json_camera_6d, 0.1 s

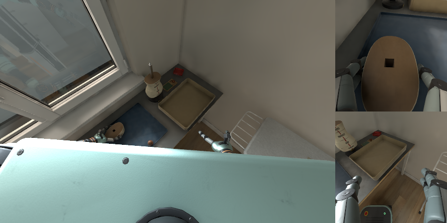R 259 124 634, 3 -41 91, 100 4 -1, 126, tips 0 -75 146, 12 74 147, -12 74 147. L -412 161 883, 49 -24 84, 77 57 -28, 102, tips 0 63 146, 12 -57 147, -12 -56 146. Base. Head 4 64. Camera 897, 0 -44 -90
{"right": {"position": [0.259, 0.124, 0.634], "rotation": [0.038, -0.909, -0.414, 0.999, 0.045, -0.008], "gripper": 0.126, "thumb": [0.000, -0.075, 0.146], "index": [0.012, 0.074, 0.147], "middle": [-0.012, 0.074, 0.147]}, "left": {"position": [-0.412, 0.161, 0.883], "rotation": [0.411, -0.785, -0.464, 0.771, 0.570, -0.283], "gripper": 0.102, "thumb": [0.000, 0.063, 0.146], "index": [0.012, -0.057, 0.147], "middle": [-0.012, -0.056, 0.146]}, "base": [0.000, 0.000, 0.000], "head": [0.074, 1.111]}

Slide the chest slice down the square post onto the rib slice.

{"right": {"position": [0.259, 0.124, 0.634], "rotation": [0.038, -0.909, -0.414, 0.999, 0.045, -0.008], "gripper": 0.126, "thumb": [0.000, -0.075, 0.146], "index": [0.012, 0.074, 0.147], "middle": [-0.012, 0.074, 0.147]}, "left": {"position": [-0.412, 0.161, 0.883], "rotation": [0.411, -0.785, -0.464, 0.771, 0.570, -0.282], "gripper": 0.084, "thumb": [0.000, 0.025, 0.145], "index": [0.012, -0.027, 0.146], "middle": [-0.012, -0.029, 0.146]}, "base": [0.000, 0.000, 0.000], "head": [0.074, 1.111]}
